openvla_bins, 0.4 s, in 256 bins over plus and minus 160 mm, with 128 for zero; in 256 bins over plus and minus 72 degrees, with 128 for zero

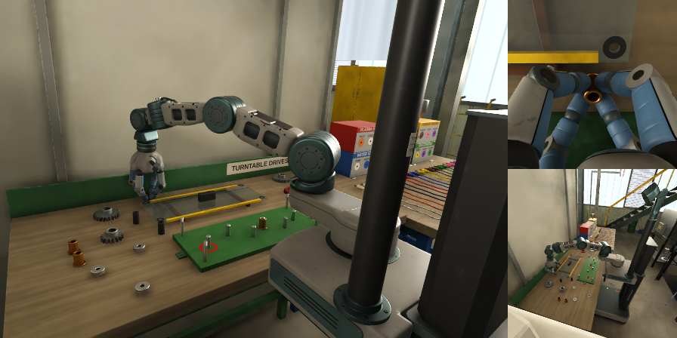R -362 86 1059, -10 93 35, -98 -16 13, 14, tips 0 -16 157, 17 0 157, 0 17 157, -16 0 157. Base. Camera 443, 6 -95 -30

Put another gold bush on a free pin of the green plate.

131 102 119 128 128 128 0 128 128 128 128 128 128 128 128 128 128 128 128 128 128 128
